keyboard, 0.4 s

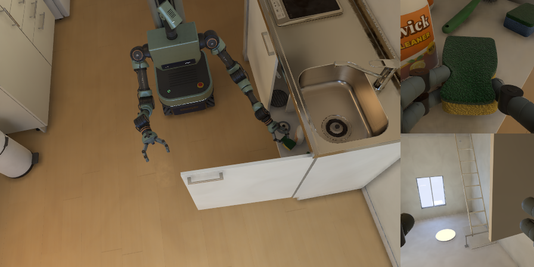R -404 1561 654, 45 1 -89, 89 1 45, 105, tips 0 -62 146, 12 61 146, -12 61 147. L 364 1985 905, 63 47 -62, -70 0 -71, 37, tips 0 28 146, 12 -25 147, -12 -27 147. Camera 2041, -10 89 44, 99 11 0

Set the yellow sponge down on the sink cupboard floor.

R> x1 L> r5 x15 thumb 0 1 1 middle 0 -1 0
